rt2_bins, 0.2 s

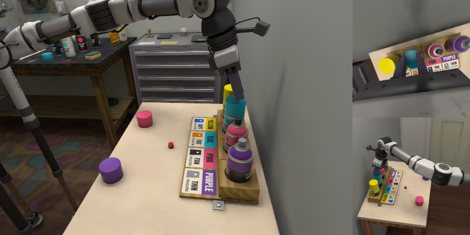R 941 -241 1012, 33 -9 -94, -27 -96 0, 25. Camera 766 -722 1248, 3 85 -52, 100 -6 -6

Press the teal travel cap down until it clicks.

0 128 128 128 128 128 128 204
